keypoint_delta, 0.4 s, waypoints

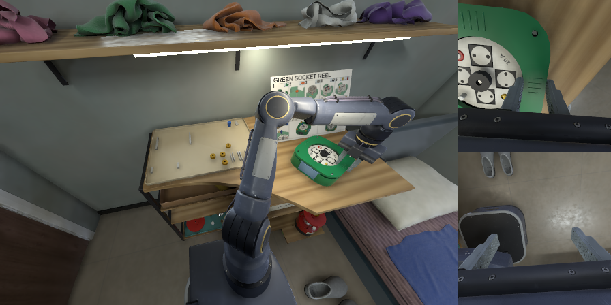R 419 468 -350, 0 100 0, 20 0 -98, 110. L 435 453 359, 0 100 0, 61 0 -79, 33. Base. Head 78 47. Camera 1309, 0 73 68, 100 0 0

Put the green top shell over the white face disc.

R500500500500500500500500500 L500503500480501527520501475 B500500500 E500500
